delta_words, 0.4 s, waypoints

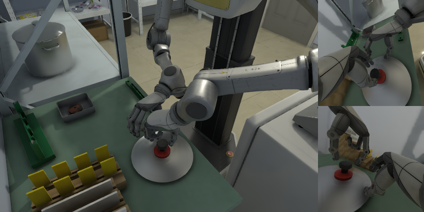R -49 589 529, -16 81 -57, -73 -48 -49, 61, tips 12 12 133, 25 90 136, 6 89 135, -11 90 131. L 6 549 465, 2 100 0, 92 -2 -39, 47, tips 13 -19 134, 25 -82 136, 7 -82 135, -11 -43 71. Base. Camera 1476, 0 66 75, 100 0 0

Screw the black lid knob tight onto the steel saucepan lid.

R down 4 tipaway 0 open 7t499493500r500500500 L right 1 near 2 tipnear 1 ccw 47 tipleft 1 close 1t499500500i500500500m500500500r500500499 B500500500
